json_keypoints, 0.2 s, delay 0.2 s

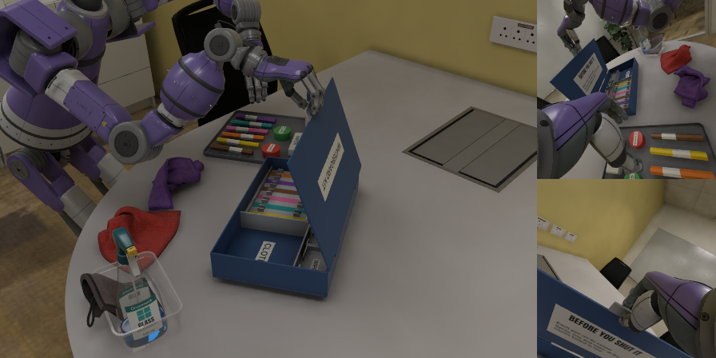R 705 -146 326, 46 -1 -89, 89 -1 46, 0, tips 15 39 124, 21 53 125, 4 54 125, -12 55 122. L 441 183 182, 0 0 -100, -50 87 0, 73, tips 15 -3 125, 21 -91 125, 4 -91 125, -12 -92 122. Base. Camera 966 -1147 847, -28 78 -56, 95 32 -4
{"right": {"points": [649.6, -144.5, 433.0, 695.9, -145.4, 321.9, 713.7, -145.6, 331.1], "thumb": [15.1, 39.1, 123.6], "index": [20.9, 52.9, 124.5], "middle": [4.5, 54.2, 124.7], "ring": [-11.8, 54.5, 122.4]}, "left": {"points": [441.4, 183.1, 301.9, 418.0, 223.2, 182.0, 464.2, 143.1, 181.8], "thumb": [14.7, -3.3, 124.7], "index": [20.7, -90.6, 125.5], "middle": [4.0, -91.1, 125.2], "ring": [-12.0, -91.9, 121.5]}, "base": [0.0, 0.0, 0.000]}

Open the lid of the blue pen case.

{"right": {"points": [646.0, -141.9, 433.0, 693.8, -141.8, 322.5, 711.4, -141.9, 331.9], "thumb": [21.2, 60.1, 114.8], "index": [20.4, 45.4, 121.4], "middle": [4.5, 48.8, 121.7], "ring": [-11.8, 47.3, 117.9]}, "left": {"points": [441.0, 183.6, 301.9, 417.6, 223.7, 182.0, 463.9, 143.4, 181.9], "thumb": [14.8, -2.7, 124.6], "index": [20.7, -90.2, 125.5], "middle": [3.9, -90.9, 125.2], "ring": [-12.0, -91.7, 121.5]}, "base": [0.1, -0.1, 0.000]}
